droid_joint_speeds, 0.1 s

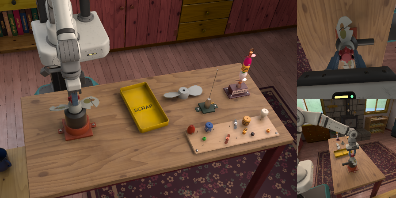R joints 6 25 95 -1 60 88, 598 -74 184, 1 0 -100, -100 6 -1, 38. Torso joints 416. Camera 1519 -212 1176, -61 30 -73, 36 93 7

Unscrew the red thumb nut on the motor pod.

[0.01, 0.00, 0.00, 0.02, 0.00, -0.98, 1.00, 0.000]
